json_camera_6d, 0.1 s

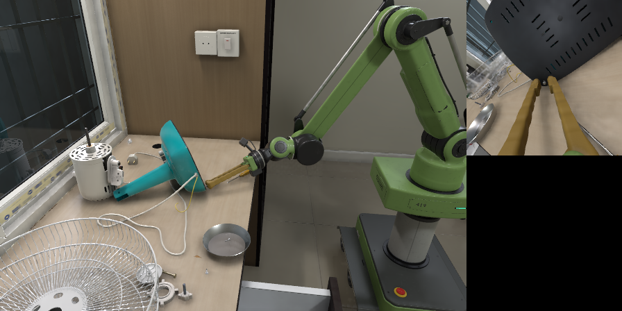R -72 91 1077, -88 44 -18, -22 -4 97, 16. Camera 606, 0 -89 -46
{"arm": {"position": [-0.072, 0.091, 1.077], "rotation": [-0.423, -0.896, -0.136, -0.223, -0.042, 0.974], "gripper": 0.016}}

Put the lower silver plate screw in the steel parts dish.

{"arm": {"position": [-0.073, 0.092, 1.076], "rotation": [-0.423, -0.896, -0.136, -0.223, -0.043, 0.974], "gripper": 0.016}}
